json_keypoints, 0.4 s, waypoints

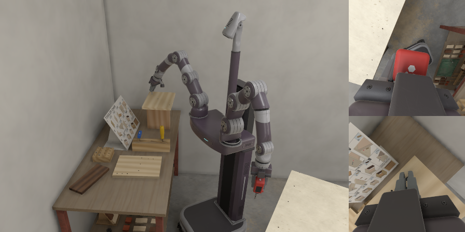R 198 -717 1081, 19 -45 -87, -92 -39 0, 8. L 82 473 971, 0 0 -100, 77 -64 0, 46. Base. Camera 920 1270 1908, -38 -81 -45, -91 42 0
{"right": {"points": [174.5, -663.0, 1186.0, 210.9, -711.6, 1081.5, 184.9, -722.6, 1081.4]}, "left": {"points": [82.1, 472.7, 1090.7, 107.7, 452.3, 970.7, 56.9, 494.1, 970.8]}, "base": [0.0, 0.0, 0.000]}

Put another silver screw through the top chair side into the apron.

{"right": {"points": [174.0, -663.2, 1180.4, 206.8, -713.5, 1076.0, 188.1, -721.4, 1075.9]}, "left": {"points": [81.9, 472.6, 1091.7, 103.7, 455.5, 971.6, 60.7, 491.0, 971.8]}, "base": [0.1, 0.0, 0.000]}
